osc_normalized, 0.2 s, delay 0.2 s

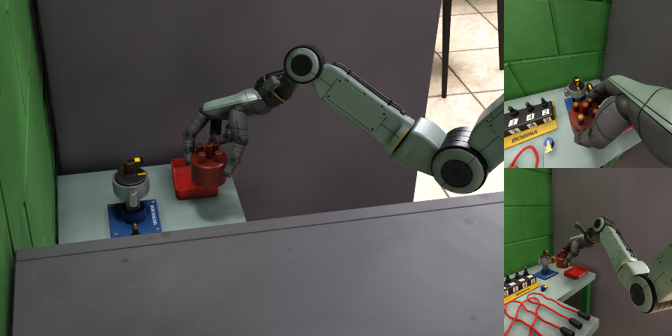R 757 -40 135, 18 53 -83, 95 -31 1, 62, tips 19 15 149, 31 96 150, 8 95 149, -13 51 67. Camera 433 1272 1031, 15 -82 -56, -98 -18 1

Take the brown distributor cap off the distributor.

[-0.026, -0.007, -0.212, 0.000, 0.000, 0.000, 0.18, 0.000, 0.000, 0.000, 0.000, 0.000, 0.000, 0.000, 0.000, 0.000, 0.000, 0.000, 0.000]
